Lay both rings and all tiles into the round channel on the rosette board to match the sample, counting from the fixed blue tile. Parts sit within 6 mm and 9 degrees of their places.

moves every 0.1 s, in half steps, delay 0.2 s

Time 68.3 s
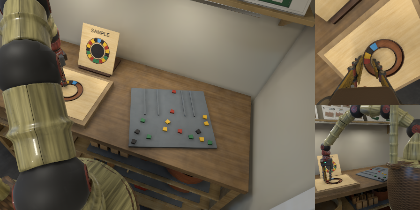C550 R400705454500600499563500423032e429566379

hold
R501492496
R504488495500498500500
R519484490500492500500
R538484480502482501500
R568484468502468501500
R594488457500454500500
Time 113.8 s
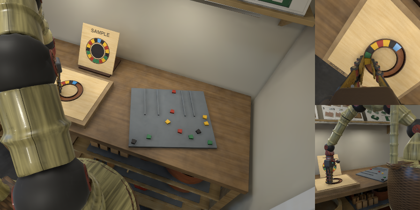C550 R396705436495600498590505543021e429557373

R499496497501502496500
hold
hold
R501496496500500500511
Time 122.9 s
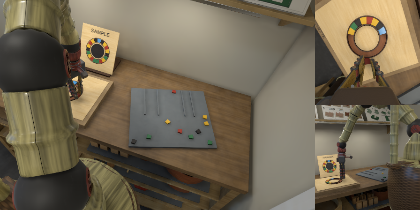C550 R421700431495600494564508576021e444548372

R424502503500510504500
R448502501499506504500
R472500500
R487498499501502503500
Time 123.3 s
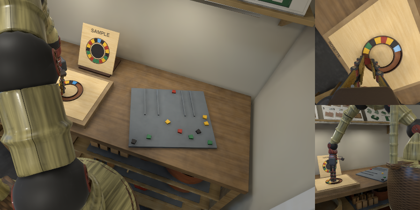C550 R402702432493600493570510571021e433552372

R496498499
hold
hold
hold
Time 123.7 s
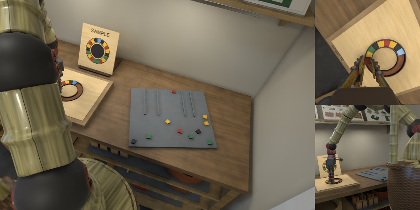C550 R399702432492599493571511570021e431554372

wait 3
R501502496501500498500
R501506496
R501506496
R501504498500500500500
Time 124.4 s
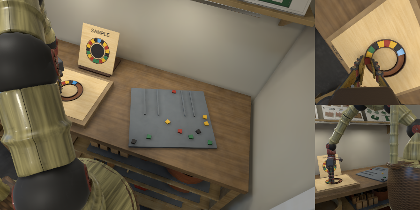C550 R399703432493600493571510570021e430554372

R503500499
R504498501
R504498501504502495500
R501500498507504492500
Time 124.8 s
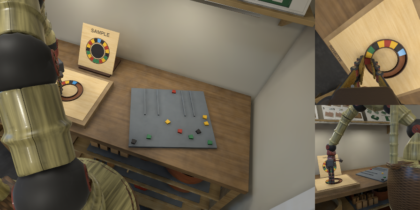C550 R399704433493599493571510570021e430555373

R498500495511504489500
R497500497510504491500
R497498497507502494500
hold
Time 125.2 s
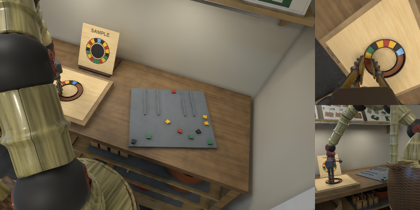C550 R399705433499600498573502569021e428555371

hold
hold
R501496496500500500511
hold
hold
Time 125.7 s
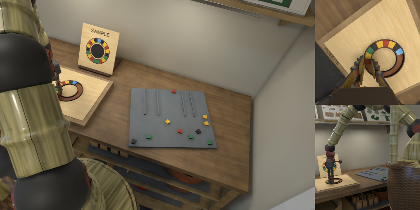C550 R398705433500600500573500568021e427554371

hold
hold
hold
hold
hold
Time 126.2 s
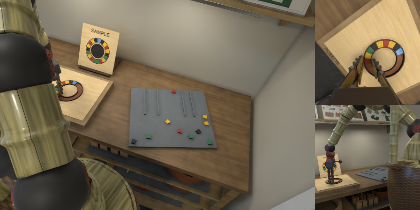C550 R398705433500600500573500568032e427554371

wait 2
R501492496
R506488496500502500500
R521484491500504500500
R542484486500506500500
R573484477500508500500
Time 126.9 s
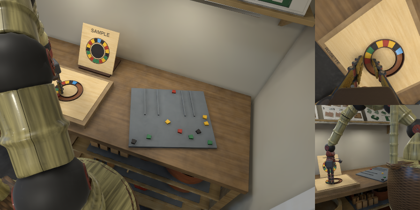C550 R399704432500600500574500568032e428553370

R604488470500512500500
R623492464500516500500
R633496461500518500500
R635496462501518498500
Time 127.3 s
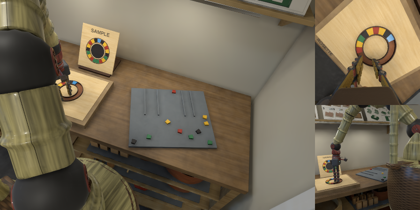C550 R416702428500600500578500562032e439546369

R635496462501518498500
R634496460499518497500
R636498460499518497500
R636498460501518498500
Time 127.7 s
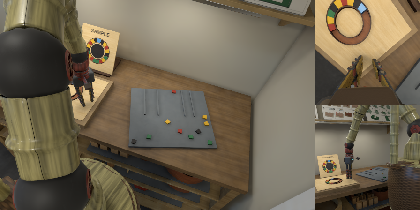C550 R445702420499600500586500551032e456541367

R636498460501518498500
R637496461499518497500
R637496461499518497500
R636496460499518497500
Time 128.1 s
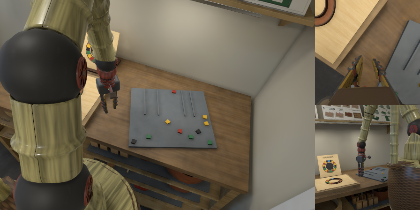C550 R473702412499600501592500539032e474538364

R636496460499518497500
R636498460501518498500
R637498461501518498500
R637496461499518497500
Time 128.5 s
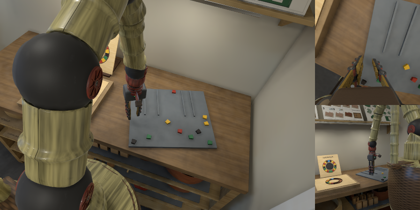C550 R498702406499600500596501528032e487538361

R637496461499518497500
R637496463499516497500
R636498460499518497500
R637496461499518497500
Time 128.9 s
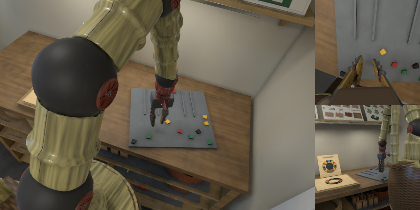C550 R527702398499600500599501515032e505539355

R637496461501518498500
R637500463501518498500
R630506463499518497500
R618510466499514497500
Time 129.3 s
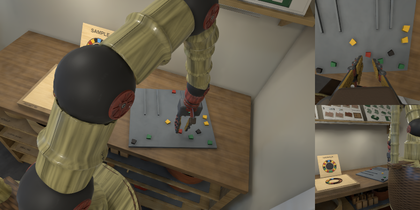C550 R559702389499600501600501501032e525544346

R601514473499512497500
R576516480499510497500
R553516486500508496500
R529512492
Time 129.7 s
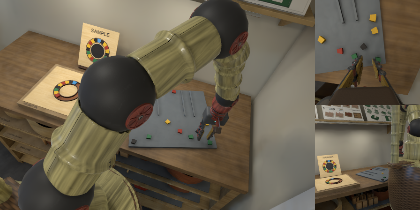C550 R583705383499600500600501490032e537551342

R512506496501502498500
hold
R500498500
hold
